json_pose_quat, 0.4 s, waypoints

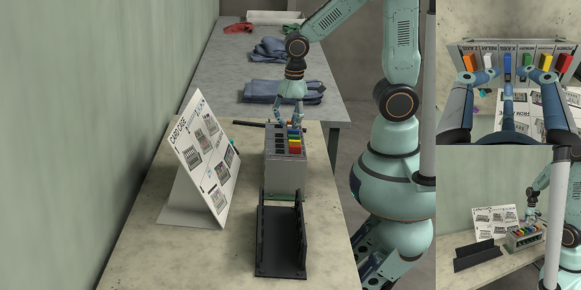R 294 3 1040, 0 0 -100, 50 86 0, 31, tips 0 -24 146, 21 12 146, -20 11 146. Base. Camera 408 1546 1668, 7 -90 -42, -100 -8 1
{"arm": {"position": [0.294, 0.003, 1.040], "rotation": [0.002, 0.260, 0.965, -0.001], "gripper": 0.031, "thumb": [0.000, -0.024, 0.146], "index": [0.021, 0.012, 0.146], "middle": [-0.020, 0.011, 0.146]}, "base": [0.000, 0.000, 0.000]}

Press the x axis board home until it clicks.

{"arm": {"position": [0.293, 0.002, 1.012], "rotation": [0.000, 0.261, 0.965, 0.000], "gripper": 0.017, "thumb": [0.000, -0.020, 0.146], "index": [0.018, 0.011, 0.147], "middle": [-0.018, 0.010, 0.146]}}
